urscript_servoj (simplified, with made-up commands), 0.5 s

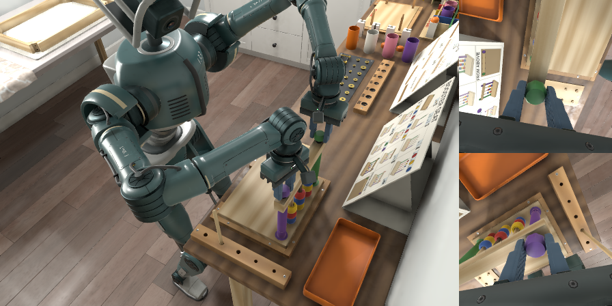R joints 101 31 -90 93 -80 95 -100, 475 -118 234, 0 0 -100, -29 -96 0, 29. L joints 127 21 -126 92 -54 71 141, 475 101 234, 0 0 -100, -100 4 0, 29. Torso joints 402. Base. Camera 707 -630 943, -42 56 -72, 84 54 -7
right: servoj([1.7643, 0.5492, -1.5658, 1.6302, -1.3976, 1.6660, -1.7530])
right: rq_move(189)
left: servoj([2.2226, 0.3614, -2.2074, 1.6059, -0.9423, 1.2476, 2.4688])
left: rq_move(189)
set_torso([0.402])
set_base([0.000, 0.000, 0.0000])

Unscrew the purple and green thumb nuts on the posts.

right: servoj([1.7891, 0.5472, -1.6026, 1.6231, -1.3700, 1.6468, -1.2578])
right: rq_move(154)
left: servoj([2.1620, 0.3929, -2.1216, 1.5970, -1.0114, 1.3112, 1.9949])
left: rq_move(166)
